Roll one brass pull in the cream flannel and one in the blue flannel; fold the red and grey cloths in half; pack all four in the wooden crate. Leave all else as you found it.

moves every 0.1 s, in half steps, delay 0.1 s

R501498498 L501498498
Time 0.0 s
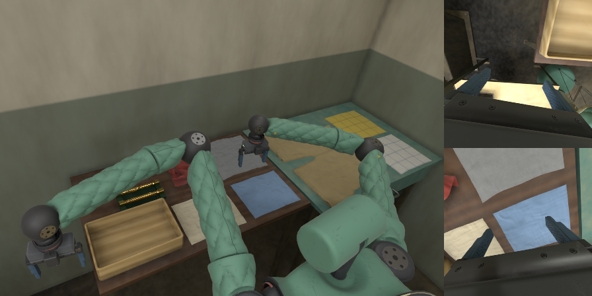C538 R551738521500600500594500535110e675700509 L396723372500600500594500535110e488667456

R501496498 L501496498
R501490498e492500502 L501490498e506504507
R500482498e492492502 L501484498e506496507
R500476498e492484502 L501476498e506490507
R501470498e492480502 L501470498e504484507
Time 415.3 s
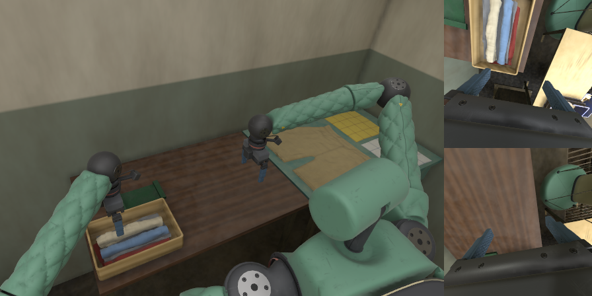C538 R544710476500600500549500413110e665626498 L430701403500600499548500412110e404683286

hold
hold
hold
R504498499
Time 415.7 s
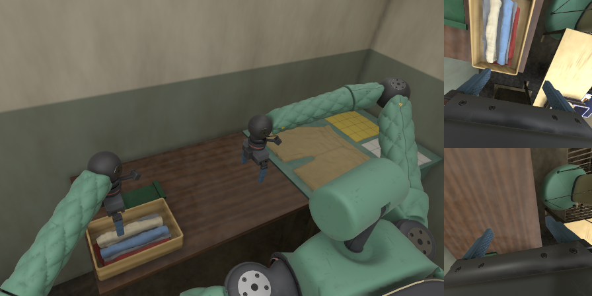C538 R544710476500600500549500413110e665626499 L430701403500600499548500412110e404683286

hold
hold
hold
hold
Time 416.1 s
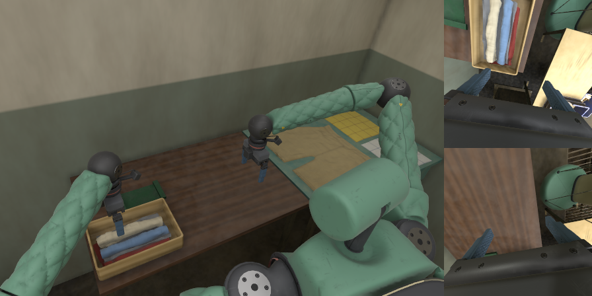C538 R544710476500600500549500413110e665626499 L430701403500600499548500412110e404683286

hold
hold
hold
hold
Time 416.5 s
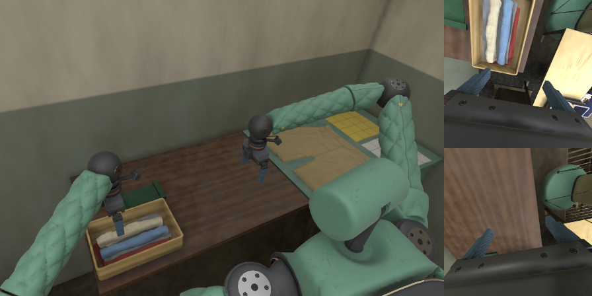C538 R544710476500600500549500413110e665626499 L430701403500600499548500412110e404683286

done
